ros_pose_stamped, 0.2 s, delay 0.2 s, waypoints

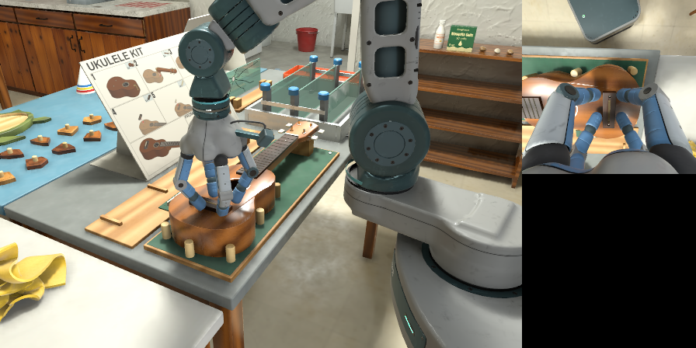R 465 -134 88, 0 0 -100, 93 37 0, 44, tips 0 -32 158, 31 0 157, 0 31 157, -31 0 157. Base. Camera 349 516 495, 5 -88 -48, -100 -5 -1
pose: {position: {x: 0.4646, y: -0.1339, z: 0.0883}, orientation: {x: -0.563, y: -0.827, z: 0.001, w: 0.001}}
gripper: {position: 0.0440}
thumb: {thumb_x: 0.0000, thumb_y: -0.0321, thumb_z: 0.1577}
index: {index_x: 0.0309, index_y: 0.0000, index_z: 0.1573}
middle: {middle_x: 0.0000, middle_y: 0.0309, middle_z: 0.1573}
ring: {ring_x: -0.0312, ring_y: 0.0000, ring_z: 0.1573}
base: {forward: 0.0000, left: 0.0000, turn_left: 0.000}

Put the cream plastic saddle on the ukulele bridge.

pose: {position: {x: 0.4675, y: -0.1367, z: 0.0965}, orientation: {x: -0.563, y: -0.827, z: 0.001, w: 0.001}}
gripper: {position: 0.0548}
thumb: {thumb_x: 0.0000, thumb_y: -0.0370, thumb_z: 0.1574}
index: {index_x: 0.0374, index_y: 0.0000, index_z: 0.1573}
middle: {middle_x: 0.0000, middle_y: 0.0368, middle_z: 0.1574}
ring: {ring_x: -0.0377, ring_y: 0.0000, ring_z: 0.1573}
base: {forward: 0.0001, left: 0.0000, turn_left: 0.001}
